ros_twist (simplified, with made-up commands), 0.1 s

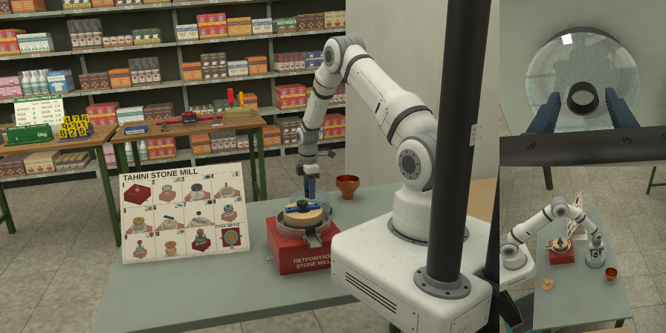R 635 -127 84, 0 0 -100, -93 38 0, 56. Base. Camera -403 692 648, 83 -46 -32, -50 -86 -8

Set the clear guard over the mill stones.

twist: {linear: {x: 0.000, y: -0.001, z: 0.000}, angular: {x: 0.08, y: -0.03, z: 0.00}}
gripper: {position: 0.016}
cmd_vel: {linear: {x: 0.000, y: 0.000}, angular: {z: 0.00}}
